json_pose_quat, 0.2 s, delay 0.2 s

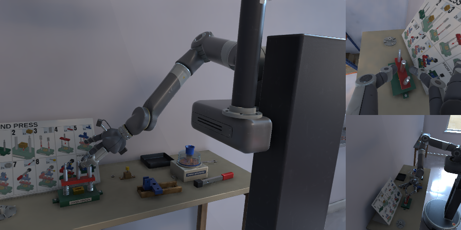R 486 428 156, 25 75 -61, 96 -27 6, 29, tips 0 -28 176, 30 124 157, 0 25 178, -30 125 157. Base. Camera -539 572 558, 88 -44 -20, -43 -90 5
{"arm": {"position": [0.486, 0.428, 0.156], "rotation": [0.245, -0.707, -0.552, -0.368], "gripper": 0.029, "thumb": [0.000, -0.028, 0.176], "index": [0.030, 0.124, 0.157], "middle": [0.000, 0.025, 0.178], "ring": [-0.030, 0.125, 0.157]}, "base": [0.000, 0.000, 0.000]}

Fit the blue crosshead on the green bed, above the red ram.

{"arm": {"position": [0.477, 0.401, 0.187], "rotation": [0.246, -0.706, -0.553, -0.368], "gripper": 0.030, "index": [0.030, 0.125, 0.157]}}
